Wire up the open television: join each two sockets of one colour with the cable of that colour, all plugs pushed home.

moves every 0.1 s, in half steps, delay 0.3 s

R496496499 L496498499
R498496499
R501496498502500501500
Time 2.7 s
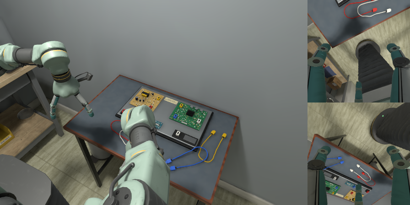C545 R492663337500600500409500542142t500418647i571541647m429541647e495579270 L423648392500600500591500458142t500582647i571459647m429459647e356604404

R508494496507500504500
R516494495513500506500e509518471
R526492491518502510500e511526457
R535492490524500512500e515534446
R541492490529500515500e519548435
R547496492534498517500e523562428
R550500495540496519500e524578424
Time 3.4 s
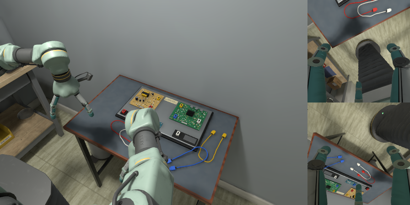C545 R494663337498600504409496542142t500418647i571541647m429541647e496581266 L423648392500600500591500458142t500582647i571459647m429459647e356604404

R551506499546494521500e527594422
R551512506550492520500e529608429
R548520515555490519500e530622438
R542528526557486518500
R533534542560482517500
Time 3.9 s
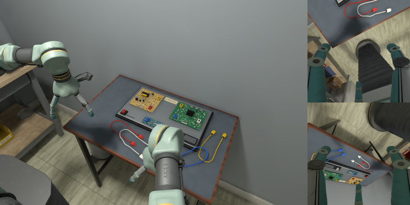C545 R503662336485595527411475537142t500418647i571541647m429541647e500593251 L423648392500600500591500458142t500582647i571459647m429459647e356604404

R524538558561480513500e534650498
R511540577560478511500e532650517
R500538592559476506500e532650539
R486534609558474502500e531642562
R475526620557474499500e526628577
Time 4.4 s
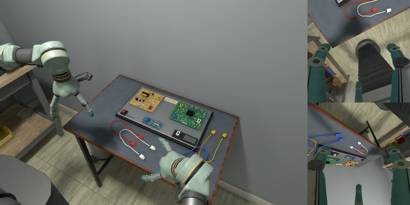C545 R512667342470576557413454515142t500418647i571541647m429541647e505617242 L423648392500600500591500458142t500582647i571459647m429459647e355604404

R463516629554472496500e522610595
R451506635551472493500e520590609
R444498636545472489500e516572616
R437490631542474486500e511554617
R437484620538478485500e507540611
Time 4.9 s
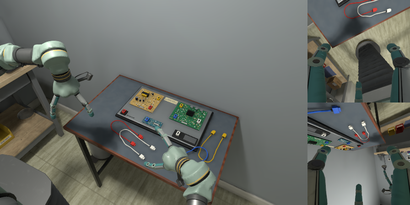C545 R510673363457550575414452482142t500418647i571541647m429541647e511643252 L423648392500600500591500458142t500582647i571459647m429459647e355604404

R438480608533480483500e503528608
R441478594528482486500e499518594
R447478580523486486500e499510584
R455480563518488489500e497504568
R467484546514492490500e498502554
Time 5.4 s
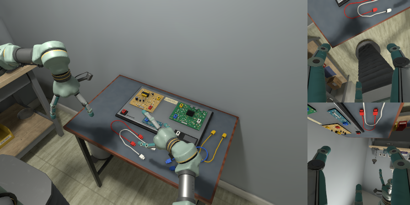C545 R499672388446532578417467456142t500418647i571541647m429541647e513653273 L423648392500600500591500458142t500582647i571459647m429459647e355604404

R479488527e498500533
R486492512
hold
hold
hold
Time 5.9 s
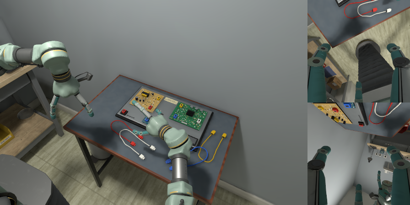C545 R491669400442527577418479446142t500418647i571541647m429541647e513654285 L423648392500600500591500458142t500582647i571459647m429459647e356604404

hold
hold
hold
R494494498
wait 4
B501499500
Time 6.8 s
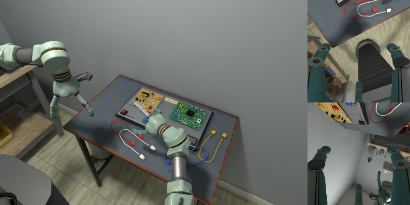C545 R490668401442527577418480446142t500418647i571541647m429541647e513654285 L423648392500600500591500458142t500582647i571459647m429459647e356604404

B506494499
B515487498
B524479497
B532473496
B538466496
B545461495
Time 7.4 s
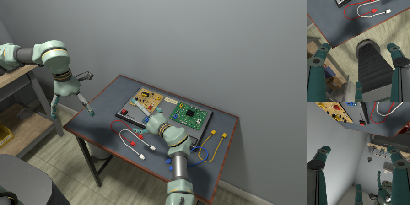C545 R492667401443527577418480446142t500418647i571541647m429541647e516654286 L425648392500600500591500458142t500582647i571459647m429459647e359604405

B549457494
B552454493
B554452493
B555451494
B554452494
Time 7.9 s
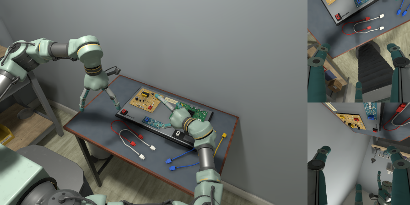C545 R519668410444527578417480447142t500418647i571541647m429541647e539654295 L452648403500600500590500457142t500582647i571459647m429459647e385604416

R494496498 B551454494
B548458494
B543463495
B537468496
B530474496
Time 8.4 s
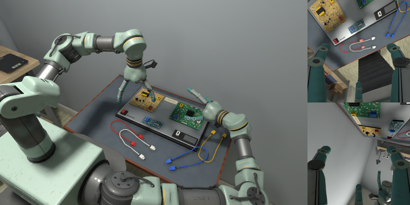C545 R555668421445527579416480449142t500418647i571541647m429541647e572654304 L488649415499600500589500455142t500582647i571459647m429459647e420604430

B522481497
B513488498
hold
hold
hold
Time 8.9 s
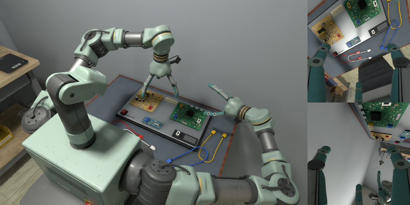C545 R578668427447527580416480450142t500418647i571541647m429541647e593654310 L511648423499600500588500453142t500582647i571459647m429459647e443604439

hold
hold
hold
hold
hold
